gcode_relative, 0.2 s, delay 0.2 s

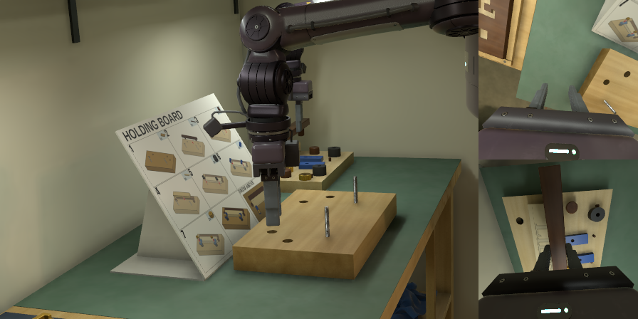R 519 -442 119, 0 0 -100, -97 25 0, 29. L 515 418 147, 0 0 -100, 0 -100 0, 42. Base. Camera 426 1621 514, 11 -97 -22, -99 -10 -6

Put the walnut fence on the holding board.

T1 G91 G1 X-5.5 Y50.1 Z-0.6 A0.0 B0.0 C0.0 S0.0
